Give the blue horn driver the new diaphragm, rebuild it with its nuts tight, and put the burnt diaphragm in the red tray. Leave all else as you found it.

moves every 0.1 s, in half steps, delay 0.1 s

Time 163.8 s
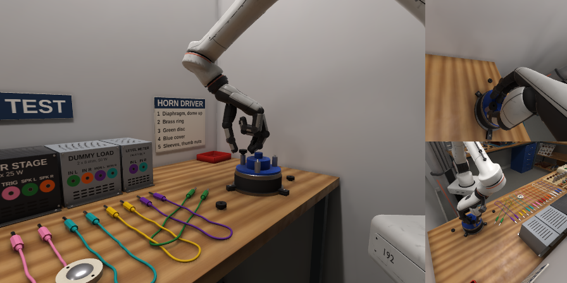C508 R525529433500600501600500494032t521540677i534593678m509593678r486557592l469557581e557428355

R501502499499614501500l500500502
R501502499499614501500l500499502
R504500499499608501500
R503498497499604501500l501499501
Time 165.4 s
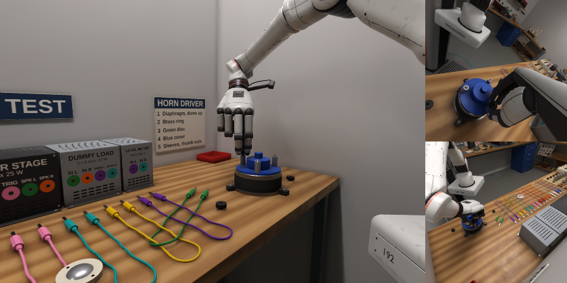C508 R525529433500600500486500401020t521545677i534586678m509586678r486557593l470555585e566440376

Rt501507498i499499499m500499499r500501498l500500498
Rt501513497i499497498m500498498r500500496l501500496
Rt501514496i499495498m500495498r500500496
Rt501514496i499494498r500500496l501501496
Rr500500496l501501496
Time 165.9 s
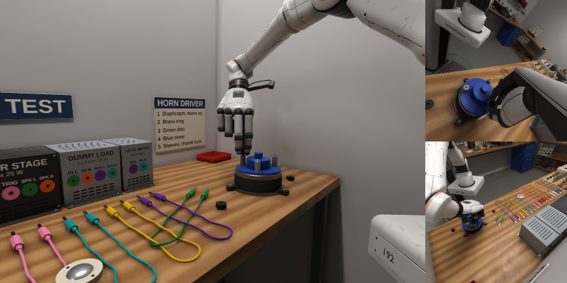C508 R525529433500600500486500401018t521547676i533586677m509585677r486557590l470555581e566440376

Rr500501496
R502496496500494500500r500501496l500501497
R502496496500462500500r500501496l500501497
R502498496500428500500
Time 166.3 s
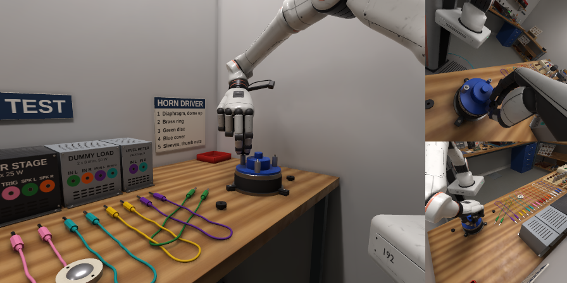C508 R525529433500600500487500401017t521547676i533586677m509585677r486557585l470557577e566440376

R500498497500408500500i499496499r499501497l500501497
R500498497500400500500
R500498497500392497500
R502496496502390496500r500502499l500501499
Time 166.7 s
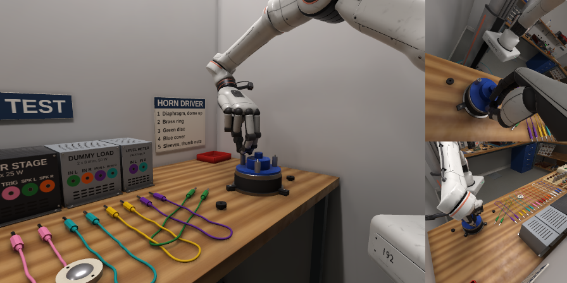C508 R525529433498600500540501408017t521547676i533586677m509585677r486558581l470558574e558443373

R502496496502388496500
R503496497500384497500
R501496499500384497500t500513496r499502499
R501496499501388499500
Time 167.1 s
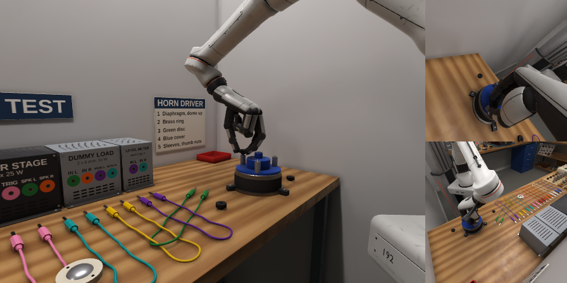C508 R525529433499600499598501479017t522547676i533586677m509585677r486560580l469559572e555432360

R504496499501390499500
R504496499503396500500
R503496500503400500500
R501496499501402501500
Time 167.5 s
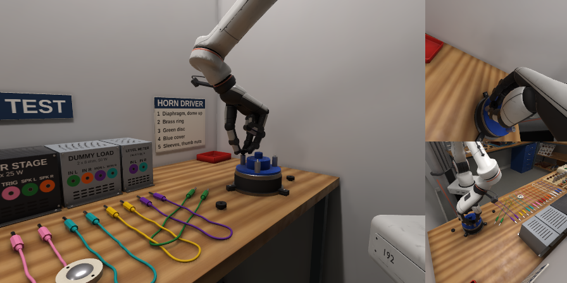C508 R525529432500600499582501557017t521547676i533585677m509585677r485561580l469559572e565419344

R501496499501404501500
R503496500501412501500
R503496500503426503500
R501496499503438503500
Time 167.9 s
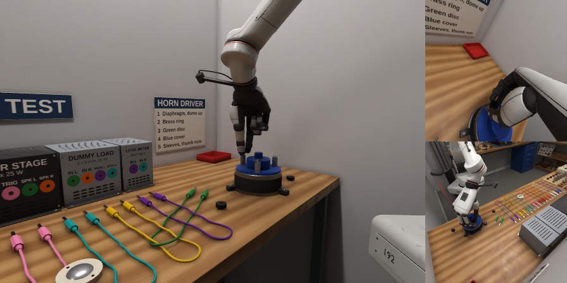C508 R525529432501600499524501597017t521547676i533585677m509585677r485561580l469559572e578411333

R501498499500444503500
R501498501500458503500
R501496501503478503500
hold
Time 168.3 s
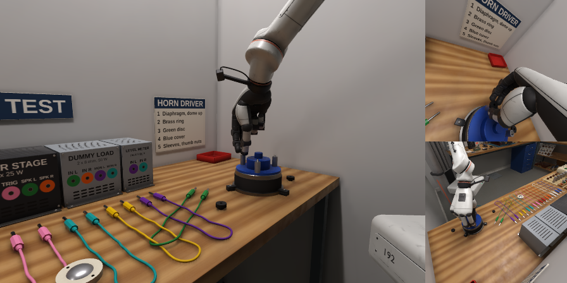C508 R525529432501600499483501599017t521547676i533586677m509585677r485561580l469559572e584410330

hold
R500496503500500500500t500510497i500497499
R500496500500502500500t500503499i500499499m500499499
R500496500500522500500t500499500i500501500m500501500
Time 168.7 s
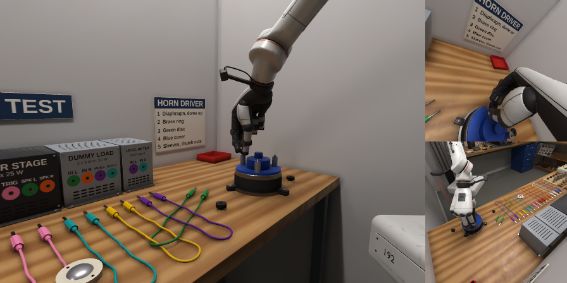C508 R525529432500600500481500598017t521547676i533586677m509585677r485561580l469559572e585409329

R500496500500544500500t500499500i500501500m500502500
R499498501500556500500t500498500i500502500m500502500
R500498500501558499500t500498500i500503500m500502500
R500498500501572499500t501496500i500504500m500504500
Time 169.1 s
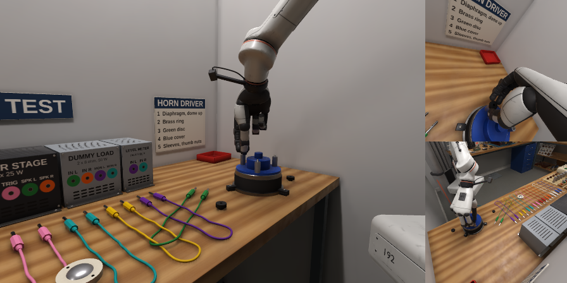C508 R525529432500600500503500600021t521545676i534587677m509587677r485561580l469559572e582410331

R500500500500588497500
R499502501500596497500r500499501l500499501
R499502499499598499500t500499500i500502500m500502500r500496504l501498505
R500500497499600499500r501496506l500498504
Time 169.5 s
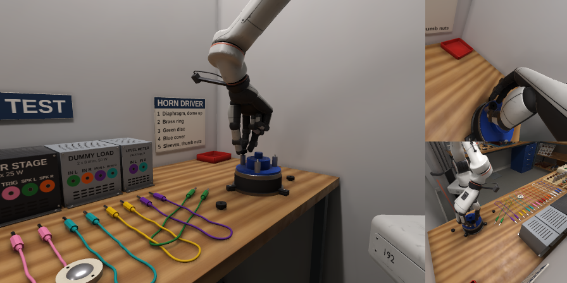C508 R525529433499600501565500576029t521541676i534591677m509591677r485561580l469559572e570415339

R501500499497602497500i500501501m500501501r501498508l501498507
R500502500496610498500i500501501m500501501r500500506l501499505
R501504499497612500500t500499500r500499504l501500504
R501504499497614500500r500500503l500500502
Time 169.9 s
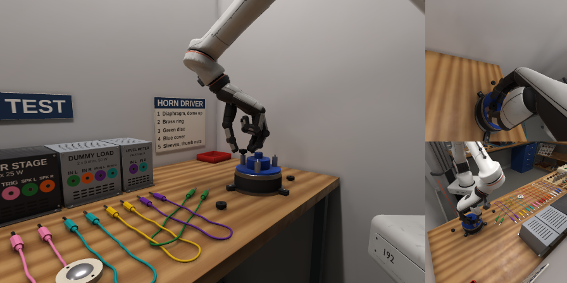C508 R525528433500600501600500507031t521541676i534593678m509593678r486557589l469556580e557427354

R501502499499612501500r500500503l500500502
R501502499499612501500l500500502
R503500497499610501500r499500502l501500502
R503500497499606501500
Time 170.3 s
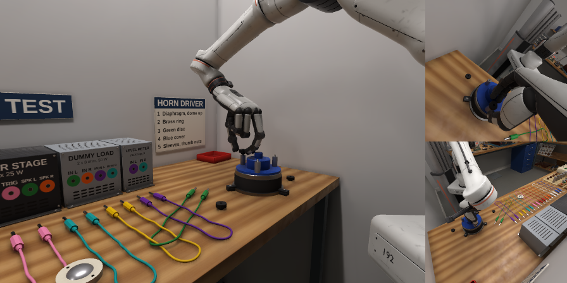C508 R525529433500600501578500437032t521540676i534593678m509593678r486557592l469556583e555441370

R503498497500598503500r500500501l501499501
R501498499500596506500
R501496499500576506500
R501494499498540504500
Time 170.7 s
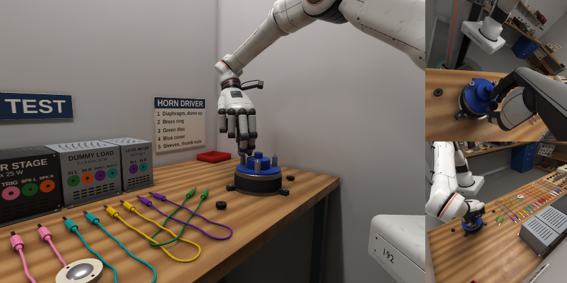C508 R525529432502600500503500400032t521540676i534593678m509593678r486557594l470556585e563442376

R501496499
hold
hold
R500498500501500501500t500504500i500494500m500495500
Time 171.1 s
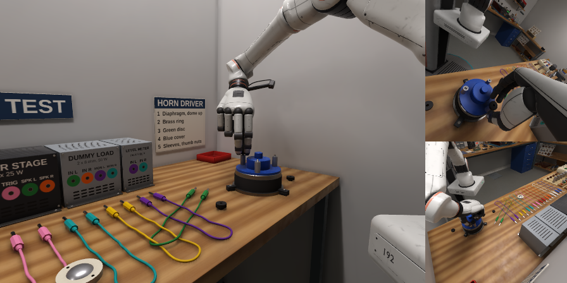C508 R525529433500600499485499401032t521540676i534593678m509593678r486557594l470555585e566440376

Rt500509500m500490500
R501500499t500509501i500494500m500495500
R501500499500498500500t500503501i500495500m500495500
Rt500501499i500498499m500498499
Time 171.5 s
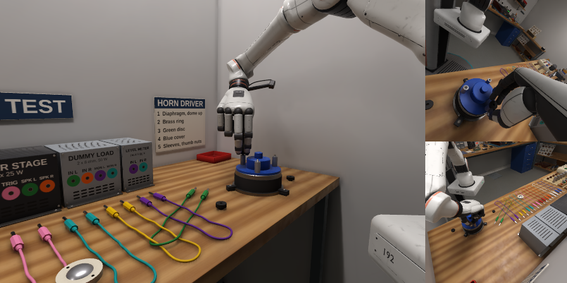C508 R525529433500600500485500401020t521546677i534587678m509586678r486557594l470555585e566440376

R501500499500494500500t501507497i499496498m500495498r500501497l500501497
R501500499500464500500t501511496i499495498m500494497r500500496l501500496
R501498499500428500500t501509497i499496499m500496498r500500496l501501496
R499498499501410499500t501509497i499496499m500495498r500500496l501501496
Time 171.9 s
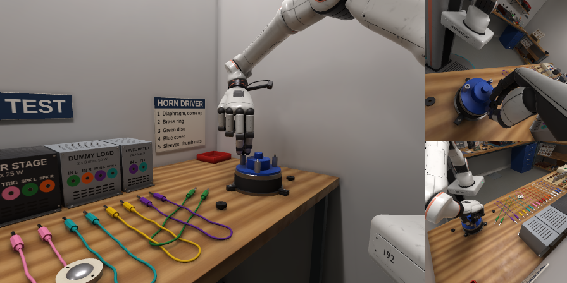C508 R525529433499600500497500400018t522547676i533586678m509585678r486557591l470556582e565442376

R499498499501402499500t501511497i499495499m500494498r500500496
R500498497500398497500t500512496i499494498m500493497r500501496l500501497
R500498497500392497500t500511497r500501496l500501497
R501496499501384499500r500501496l500501497
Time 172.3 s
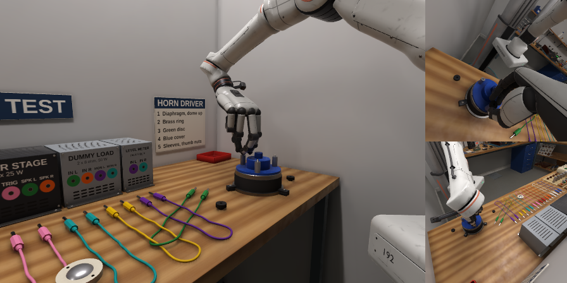C508 R524529433498600500555501417017t523547676i533586678m509585678r486557587l470557578e556442372

R501496499503384497500m500494498r499501496l500501497
R500494497503382497500
R500494497501388499500r499502498l500501498
R500494497501394499500
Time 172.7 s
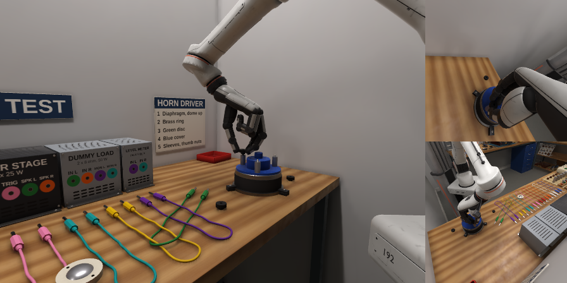C508 R524529433499600499599501489017t522547676i533585678m509585678r486558582l469559574e556429356

R500494497503396500500
R500494497501400501500t500512496r500502498l500500499
R500494497501428501500
R500492497503468503500
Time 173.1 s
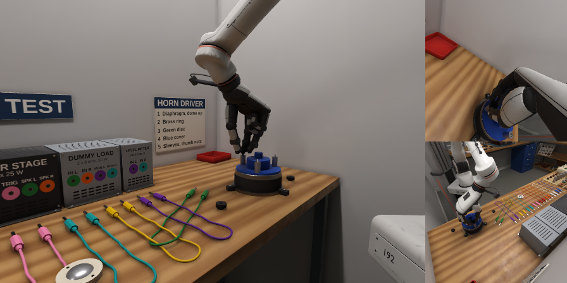C508 R525529432501600498570500572017t522547676i533585678m509585678r486560580l469559573e568416341

R501490499
R501490499
R501488499t499507498i500497499m500496498
R501488499
